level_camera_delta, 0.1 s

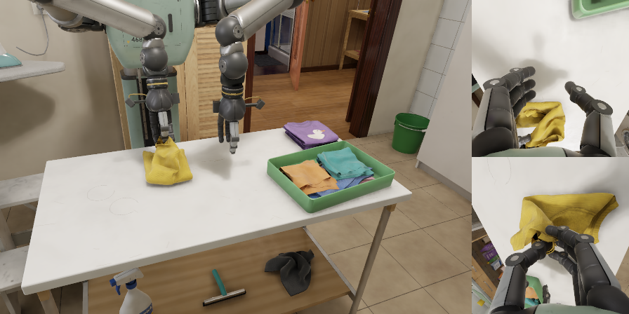R -198 476 890, 11 94 -33, -30 34 89, 1, tips 0 -5 143, 23 2 144, 0 13 148, -23 1 144. L 0 478 884, -1 100 0, 19 0 -98, 48, tips 0 34 145, 23 -33 147, 0 -33 147, -23 -32 147. Base. Camera 1374, 2 51 86, 100 -3 0

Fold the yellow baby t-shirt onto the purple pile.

R493514522494500498499t500508497i500500500m500489496r500500500 L500500500500500500501t500500500i500500500m500500500r500500500 B500500500
